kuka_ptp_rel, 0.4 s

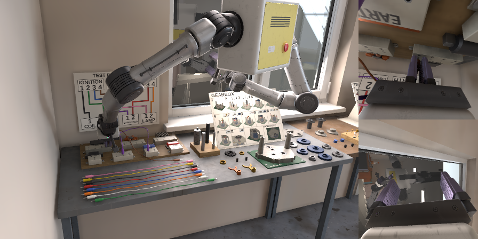R joints -33 6 -35 139 34 18 6, 283 -63 1185, 85 20 48, -52 38 76, 94. L joints 33 59 -75 78 71 -18 -6, 493 426 823, 50 -24 -83, 43 90 0, 9. Torso joints 501. Base. Camera -616 1081 1411, 65 -67 -35, -71 -70 3

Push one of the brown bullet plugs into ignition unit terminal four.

R: PTP_REL {A1 -0.05, A2 0.02, A3 0.00, A4 0.05, A5 0.00, A6 -0.01, A7 -0.01}
L: PTP_REL {A1 -0.38, A2 -1.08, A3 -0.42, A4 -1.80, A5 1.40, A6 1.03, A7 -1.76}
L: GRIP(0.0)
